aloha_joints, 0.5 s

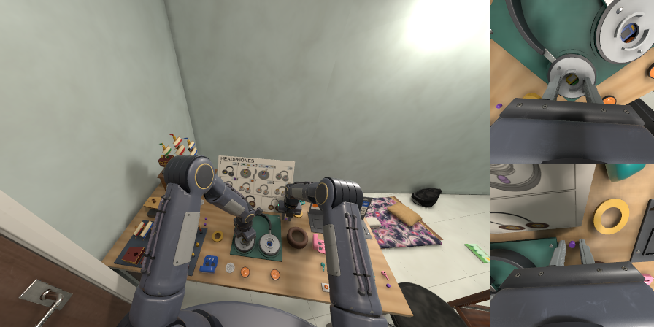R joints -8 69 -11 69 -13 44 14, 588 -150 14, 0 1 -100, -1 -100 -1, 26. L joints -19 57 -4 104 -35 29 1, 433 60 44, 1 0 -100, -75 -67 0, 45. Torso joints 583. Base. Camera 59 10 808, 77 10 -63, 12 -99 0
[-0.338, 0.992, -0.062, 1.818, -0.607, 0.508, 0.018, 0.41, -0.137, 1.207, -0.199, 1.202, -0.226, 0.770, 0.241, 0.24, 0.583, 0.000, 0.000, 0.000]

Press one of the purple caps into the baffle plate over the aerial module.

[-0.340, 0.994, -0.062, 1.817, -0.606, 0.510, 0.020, 0.55, -0.138, 1.208, -0.199, 1.200, -0.226, 0.772, 0.241, 0.00, 0.583, 0.000, 0.000, 0.000]
